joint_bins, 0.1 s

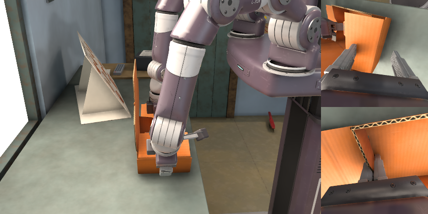R joints -29 60 14 97 1 9 28, 388 -3 15, 0 0 -100, -2 100 0, 6. L joints 32 53 27 83 46 53 -73, 394 248 83, -2 -69 -73, 0 73 -69, 84. Torso joints 788. Base. Camera 448 990 574, -5 -90 -42, -100 6 -1

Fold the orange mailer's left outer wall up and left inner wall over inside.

128 127 128 128 128 128 128 0 120 119 131 137 133 118 130 178 128 128 128 128
